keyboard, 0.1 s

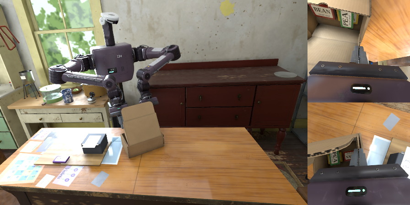R -217 581 937, 24 81 -54, -94 5 -34, 2. L -40 581 1019, 26 81 -53, 87 4 49, 2. Base. Camera 743, -3 42 91, 100 7 0

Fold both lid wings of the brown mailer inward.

R> a2 f9 w4 k4 q1 l2 z2 L> a1 f9 w4 k4 l2 z2
